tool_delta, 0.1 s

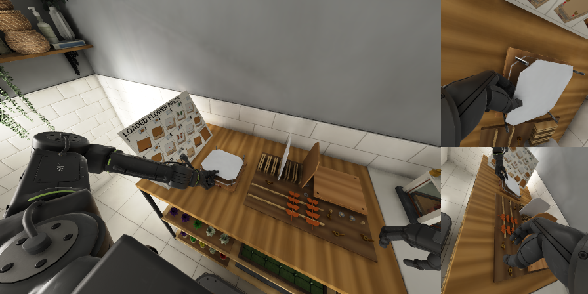R 413 415 83, 0 100 0, -52 0 85, 30, tips 13 18 105, 19 61 105, 5 60 106, -9 34 55, -18 33 50. L -18 520 391, 82 19 54, 24 -97 -2, 0, tips 14 -34 104, 20 -45 105, 7 -43 105, -9 -36 47, -18 -35 43. Base. Head 26 43. Camera 1401, 0 68 73, 100 0 0

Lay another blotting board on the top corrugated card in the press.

R500500500500500500501t500500500i500500500r500500500l500500500 L500500500t500501500i500499500m500499500r500500500l501501501 B500500500
